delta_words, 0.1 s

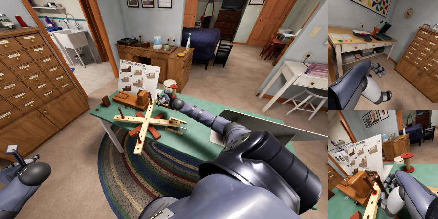R -50 538 623, -79 58 21, 25 -1 97, 2, tips 18 34 106, 19 57 108, 6 45 64, -10 42 58, -22 41 52. L -607 502 179, -48 57 66, 81 0 59, 49, tips 15 -15 124, 24 -78 126, 6 -78 125, -10 -40 66, -21 -39 59. Base. Head -36 45. Camera 662, 0 71 71, 100 0 0

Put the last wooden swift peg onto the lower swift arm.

R left 4 up 10 near 55 tipaway 0 close 2t500503498i501496498m500500500r500500500l500500500 L right 0 close 1t500500500i500500500m500500500r500500500l501500500 B500500500 E501500
